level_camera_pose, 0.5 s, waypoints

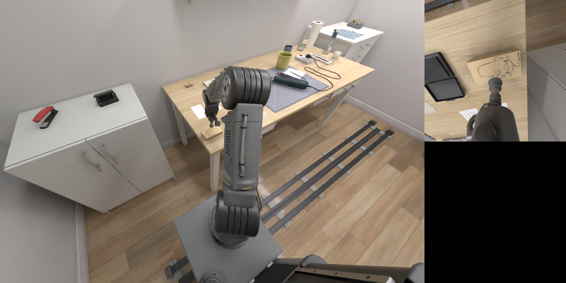R -3 614 594, 0 100 0, -85 0 -52, 0. Base. Camera 1441, 0 79 62, 100 0 0
R499654399500600500415500448000 B500500500

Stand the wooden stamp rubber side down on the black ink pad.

R499663398500600500415500448000
